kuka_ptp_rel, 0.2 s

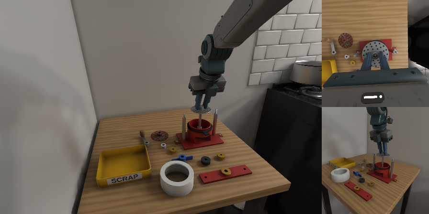R joints 28 24 21 100 -8 39 -5, 622 -104 154, 34 -1 -94, 0 -100 1, 20. Torso joints 454. Camera 93 159 407, 90 -18 -41, -22 -98 -4

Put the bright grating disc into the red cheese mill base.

PTP_REL {A1 -0.43, A2 1.15, A3 -0.54, A4 1.19, A5 -0.57, A6 -2.31, A7 0.39}
GRIP(11.1)
